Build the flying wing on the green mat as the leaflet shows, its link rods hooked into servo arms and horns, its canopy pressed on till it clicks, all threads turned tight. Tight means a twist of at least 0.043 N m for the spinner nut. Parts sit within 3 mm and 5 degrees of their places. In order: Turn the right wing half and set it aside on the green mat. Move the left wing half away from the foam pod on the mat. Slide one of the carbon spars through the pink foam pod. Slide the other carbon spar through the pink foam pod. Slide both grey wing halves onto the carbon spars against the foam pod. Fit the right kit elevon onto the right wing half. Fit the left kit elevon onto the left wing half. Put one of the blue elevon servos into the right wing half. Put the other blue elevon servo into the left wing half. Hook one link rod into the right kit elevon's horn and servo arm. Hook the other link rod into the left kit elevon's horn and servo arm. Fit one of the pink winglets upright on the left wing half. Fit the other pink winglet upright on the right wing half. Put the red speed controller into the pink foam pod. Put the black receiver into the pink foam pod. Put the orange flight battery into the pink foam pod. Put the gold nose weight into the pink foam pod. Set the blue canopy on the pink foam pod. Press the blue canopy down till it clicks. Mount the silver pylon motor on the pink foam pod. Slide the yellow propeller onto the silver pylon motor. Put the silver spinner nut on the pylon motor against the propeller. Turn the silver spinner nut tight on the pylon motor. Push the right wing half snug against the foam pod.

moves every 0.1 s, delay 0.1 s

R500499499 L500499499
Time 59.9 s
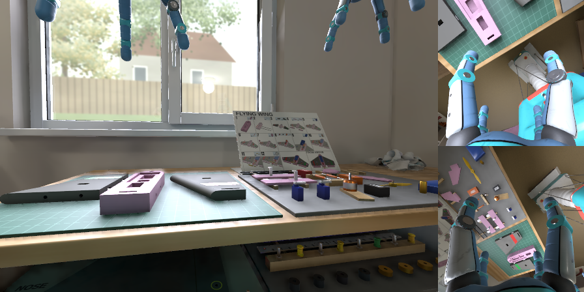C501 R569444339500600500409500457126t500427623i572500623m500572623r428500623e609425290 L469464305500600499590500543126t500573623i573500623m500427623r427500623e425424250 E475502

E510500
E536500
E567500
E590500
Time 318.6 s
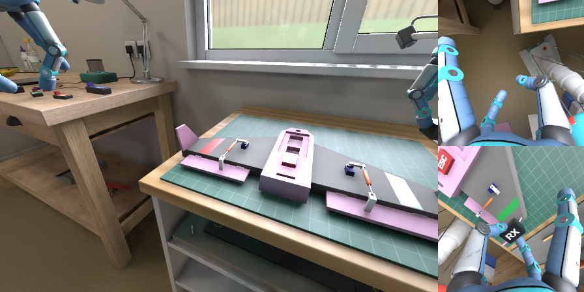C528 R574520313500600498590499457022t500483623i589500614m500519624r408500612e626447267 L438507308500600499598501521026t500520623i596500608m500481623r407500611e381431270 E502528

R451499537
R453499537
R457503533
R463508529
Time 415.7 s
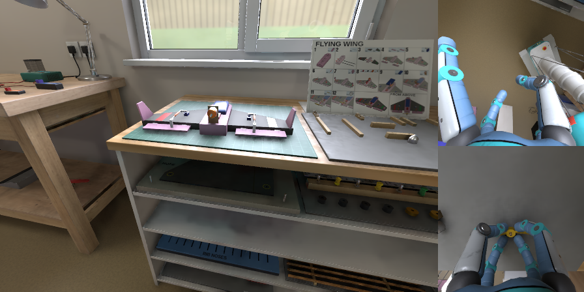C528 R658551355499600499556500417018t500485623i516500623m500516623r484500623e621456309 L401508253501600499564501577026t500520623i596500608m500481623r407500611e380431188 E464528

R500500499t500505500i496500500m500495500r505500500
Rt500499500i495500500m500499500r505500500
R500500499t500502499i498500499m500497499r503500499
Rt500506497i493500496m500492496r507500496
Ri494500496
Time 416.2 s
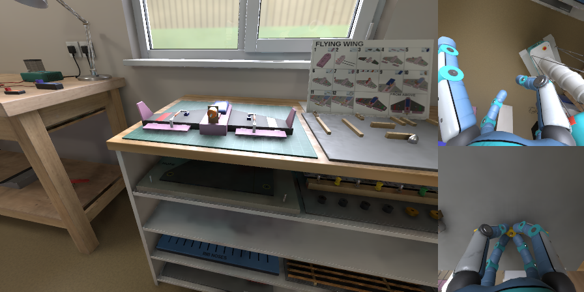C528 R657551355499600499556500417014t500486624i514500624m500514624r487500624e621455309 L401508253501600499564500577026t500520623i596500608m500481623r407500611e380431188 E464528

hold
Rr505500497
hold
hold
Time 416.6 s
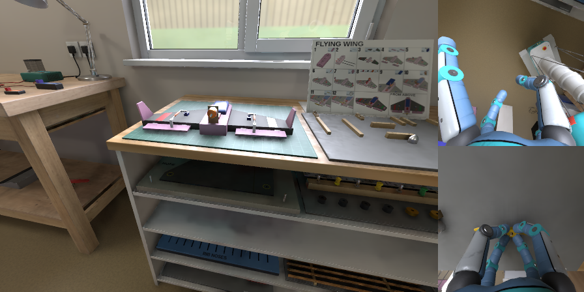C528 R657551355498600499556500417012t500488623i514500623m500513623r488500623e621455309 L401508253501600499564501577026t500520623i596500608m500481623r407500611e380431188 E464528

R499487501
R495476504501500500500
R480476515505500499500
R462483527508500499500
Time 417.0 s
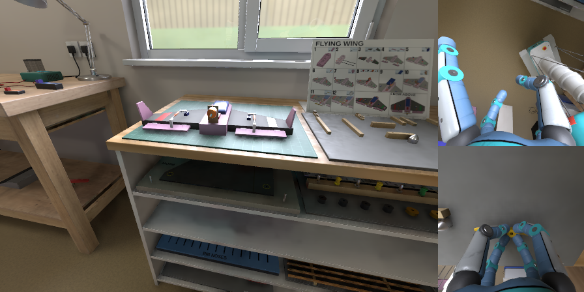C528 R656546356499600499556500417012t500488623i514500622m500513623r488500623e622452306 L401508253501600499564501577026t500520623i596500608m500481623r407500611e379431188 E464528

R452488536509499499500
R449490538510499499500
R447490536511500498500
R445489533511500498500
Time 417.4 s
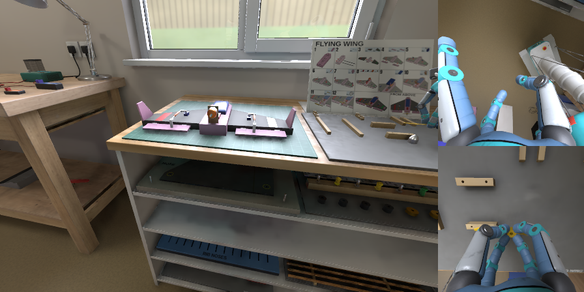C528 R637541370500599512556510418012t500488623i514500622m500513623r488500623e623448304 L401508253501600499564501577026t500520623i596500608m500481623r407500611e380431188 E464528

R443489530512499499500
R442489528512499499500
R441489525512500499500
R441489523513500499500
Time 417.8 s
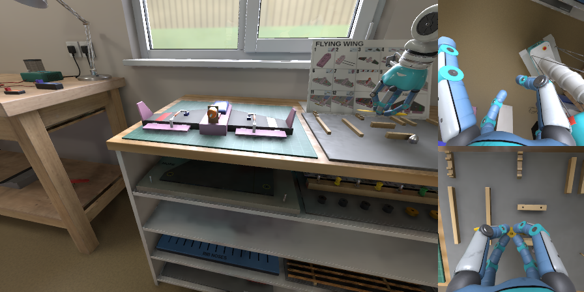C528 R613536383503596529558522421012t500488623i514500622m500513623r488500623e621448306 L401508253501600499564501577026t500520623i596500608m500481623r407500611e380431188 E464528

R440488519513500498500
R439488516513500498500
R438488513514500498500
R437488510515500498500e482508522
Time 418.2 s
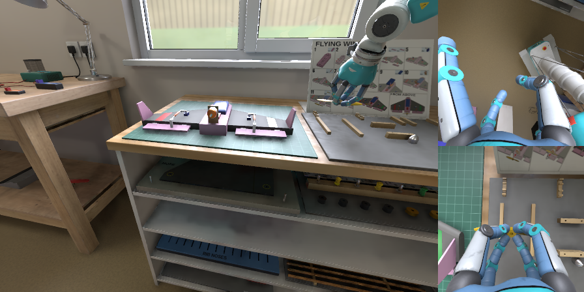C528 R586531392505588546559535427012t500488623i514500622m500513623r488500623e617451312 L401508253501600499564501577026t500520623i596500608m500481623r407500611e380431188 E464528

R437487506516500498500e478508524
R437487502517499497500e475510525
R437490497518500497500e470513527
R436491494518500497500
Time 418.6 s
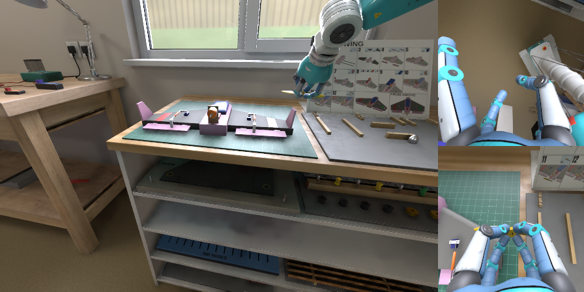C528 R559526395508575566561549437012t500488623i514500622m500513623r488500623e608455322 L401508253501600499564501577026t500520623i596500608m500481623r407500611e380431188 E464528

R436494489519500497500
R437496483520500497500
R440497477520500497500
R442497472520500497500e440524520
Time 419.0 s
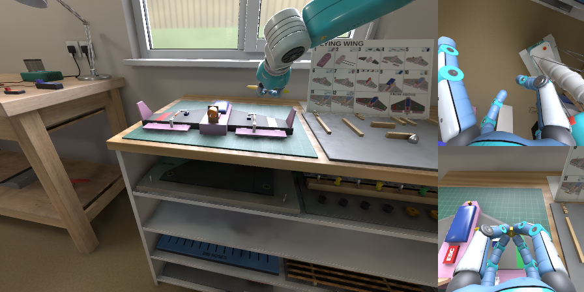C528 R531523391510553584563562454012t500488623i514500622m500513623r488500623e590463334 L401507253501600499564501577026t500520623i596500608m500481623r407500611e380431188 E464528

R445500465520500496500e426513515
R450502462520500496500e418505508
R461508465517500497500e429507501
R472516469513500497500e441514495
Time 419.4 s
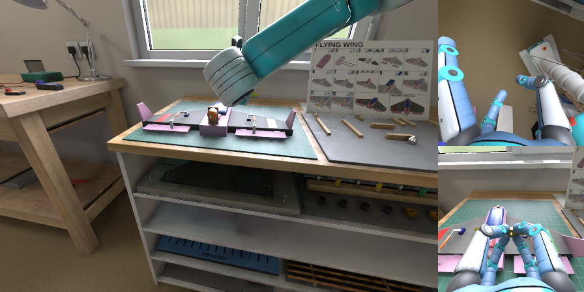C528 R507523377512525596567570474012t500488623i514500622m500513623r488500623e560471340 L401508253501600499564500577026t500520623i596500608m500481623r407500611e380432188 E464528

R477520471510500498500e436505488
R478526469510501498500m501492496r504500498e417497475
R478530469511501497500m501492496e414505463
R485523483509500498500m501493496e440509467
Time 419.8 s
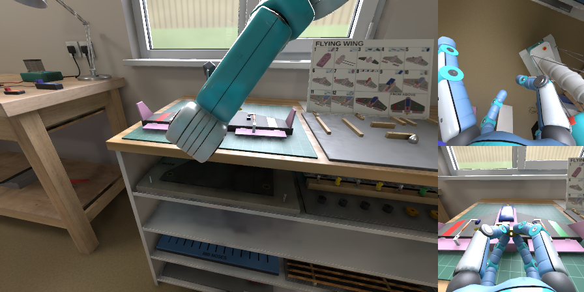C528 R495531363512506599569571487012t500488623i514500622m500513623r488500623e529472334 L401507253500600499564501577026t500520623i596500608m500481623r407500611e379431188 E464528

R495511502505500500500m501493496e474506483
R500504509m501493496e496503497
Rm501493497
hold
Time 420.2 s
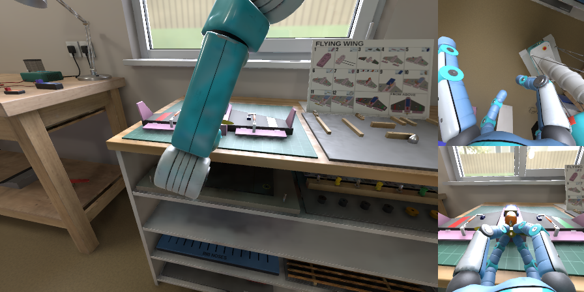C528 R491537361512496599570571494012t500488623i513500622m500513623r488500623e514475325 L401507253501600499564501577026t500520623i596500608m500481623r407500611e379431188 E464528

hold
hold
Rm501492497
R501498500500500499500m501492497
R501498503500498496500m501492496
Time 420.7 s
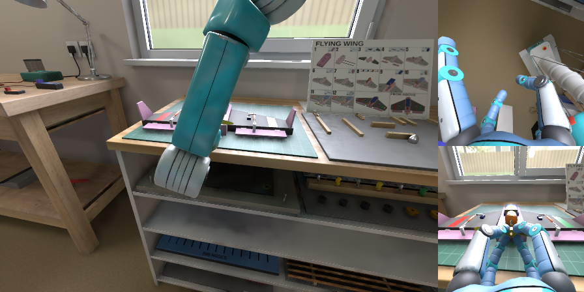C528 R491538362512497599570571494012t500488623i513500622m500513623r488500623e514475325 L401507253501600499564501577026t500520623i596500608m500481623r407500611e380431188 E464528

R501498505500497494500m501493496
R501498505501497494500m501493496
R501499503501498496500m501493497
R501499501500499498500m501493497
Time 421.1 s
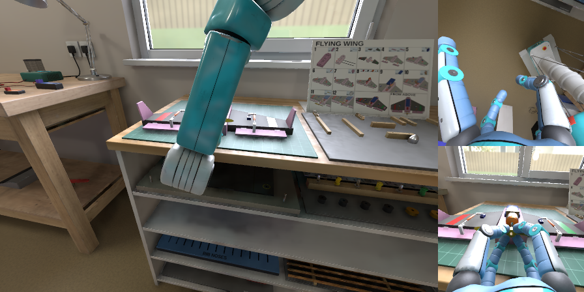C528 R491537364509496600575566496012t500488623i513500622m500513623r488500623e514474325 L401507253501600499564501577026t500520623i596500608m500481623r407500611e380431188 E464528

Rm501493497
Rm501492497
Rm501492497
Rm501492496
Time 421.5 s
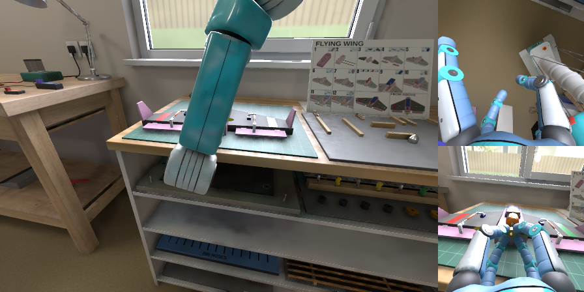C528 R491537364508495600576564497012t500488623i513500622m500513623r488500623e514474325 L401507253501600499564501577026t500520623i596500608m500481623r407500611e380431188 E464528

R501497500m501493496
R501496501m501493496
Rm501493497
Rm501493497
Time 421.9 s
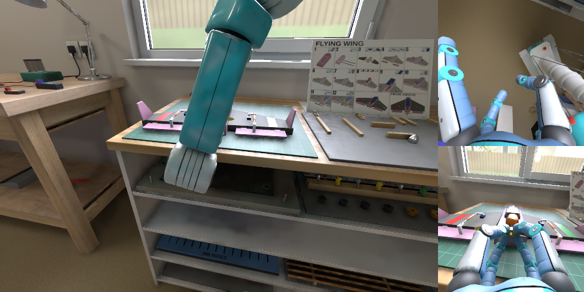C528 R491537364508495600576564497012t500488623i513500622m500513623r488500623e514473326 L401507253501600499564501577026t500520623i596500608m500481623r407500611e380431188 E464528

Rt500506497m501493497
Ri495500498m501492497
Rm501492497
R501499501m501492496
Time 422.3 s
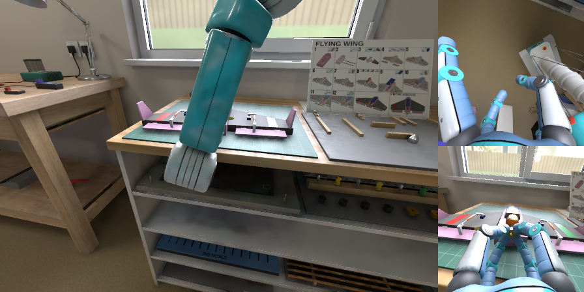C528 R491537364508495600576564497012t500488623i514500622m500513623r488500623e515473326 L401507253501600499564501577026t500520623i596500608m500481623r407500611e380431188 E464528

R501499503m501492496
R501498504m501492496
R501498503m501493496
R501498503m501493496
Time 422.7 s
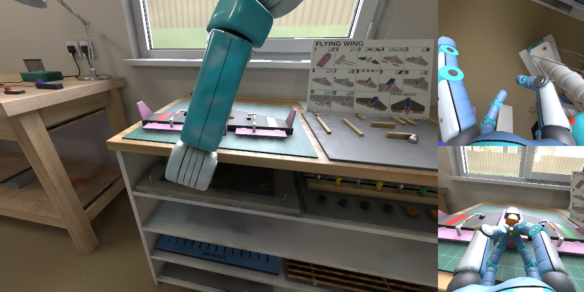C528 R492537366508495600576564497011t500488623i514500623m500513623r488500623e515473326 L401507253501600499564501577026t500520623i596500608m500481623r407500611e380431188 E464528

R501498504499499500500m501493496
R501498505498499501500m501492497
R502497505m501493497
R502497504499500500500m501492497
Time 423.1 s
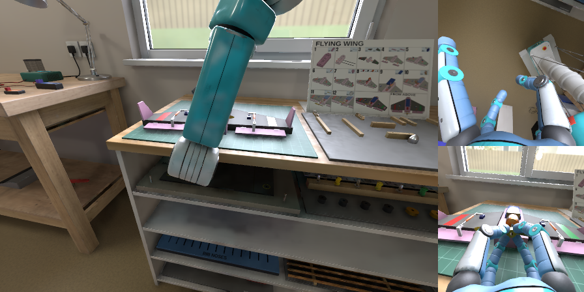C528 R492537368507497600576565497012t500488623i514500622m500513623r488500623e516472326 L401507253501600499564501577026t500520623i596500608m500481623r407500611e380431188 E464528

R501498503499500500500m501492497
R500498502499500500500i494500498m501492497
Rm502492496
Rm502492496
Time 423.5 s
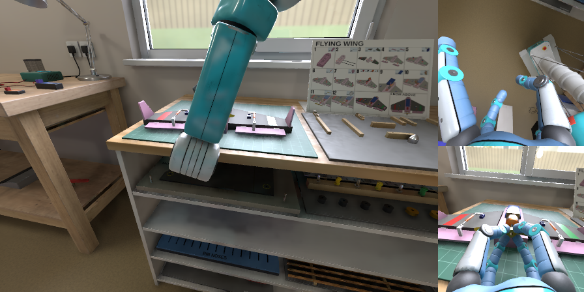C528 R492536369507499600576565496012t500488623i513500623m500513623r488500623e517471327 L401507253501600499564501577026t500520623i596500608m500481623r407500611e380431188 E464528

Rm501492496
Rm501492496
R501498499m501492496
R501497499m501492496
Rm501492496
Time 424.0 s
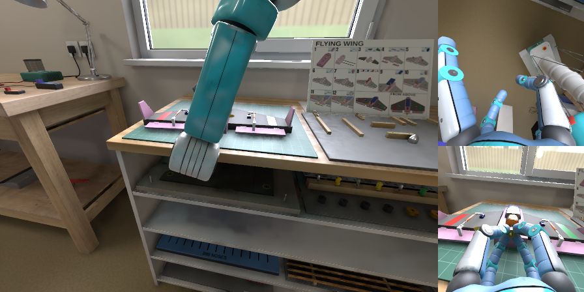C528 R492536369507499600576565496011t500488623i513500623m500513623r488500623e517471327 L401507253501600499564501577026t500520623i596500608m500481623r407500611e380431188 E464528

Rm501492496
Rm501492496
Rm501492496
R500499500m501493496
R500499502m501493496
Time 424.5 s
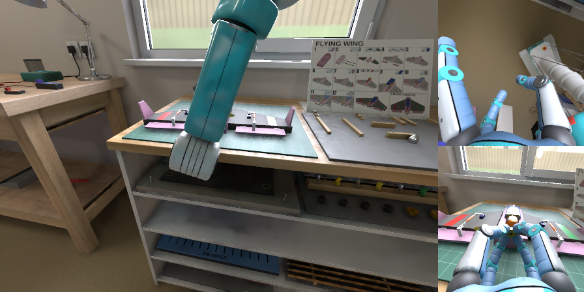C528 R492536369507499600576565496011t500488623i513500623m500513623r488500623e517471327 L401507253501600499564501577026t500520623i596500608m500481623r407500611e380431188 E464528

R501499503i494500497m501492497r504500499
R502498504m501492497
R501498504m501492497
R501498504m501492496
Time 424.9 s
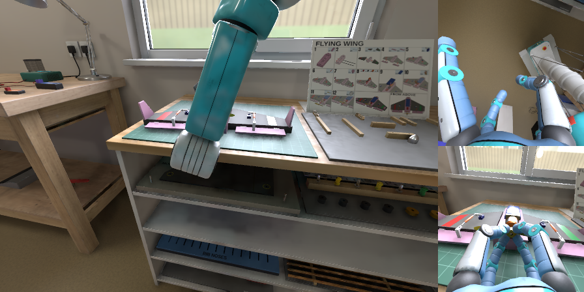C528 R492536371507499600576565496012t500488623i513500623m500513623r487500623e517471327 L401507253501600499564501577026t500520623i596500608m500481623r407500611e380431188 E464528

R501499503m501492496
Rm501492496
Rm501492496
Rm501493496r505500497
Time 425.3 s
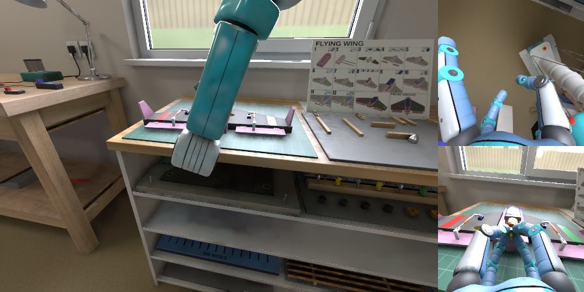C528 R492536372507499600576565496011t500488623i513500623m500513623r487500623e517471328 L401507253501600499564501577026t500520623i596500608m500481623r407500611e380431188 E464528

Rm501493496
Rt500503498i497500498m501495498r503500498
Rt500501500i499500500m500499500r501500500
Rt500499500i501500500m500501500r499500500
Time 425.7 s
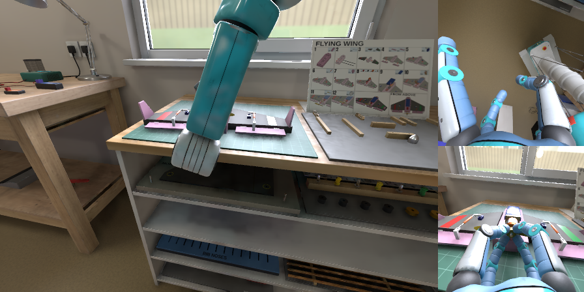C528 R492536372507499600576565496012t500488623i513500623m500513623r487500623e517471328 L401507253501600499564501577026t500520623i596500608m500481623r407500611e380431188 E464528

Rt500497500i502500500m500502500r497500500
Rt500496500i503500500m500503500r496500500
Rt500493500i506500500m500506500r493500500
Ri505500500
